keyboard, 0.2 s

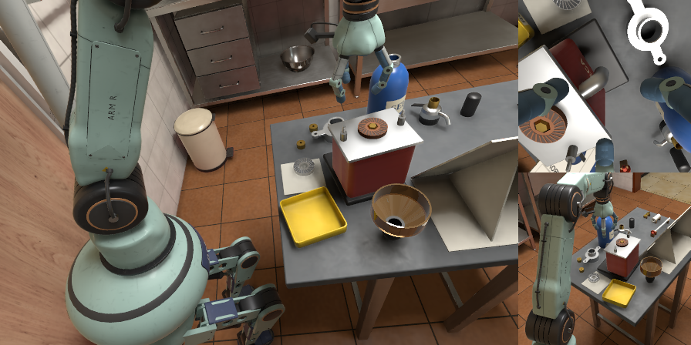R 139 367 544, -1 100 0, 76 1 65, 69, tips 0 -43 147, 37 21 147, -37 22 147. Base. Camera 583, -15 73 66, 98 20 0

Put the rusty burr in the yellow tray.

> d9 r11 s39
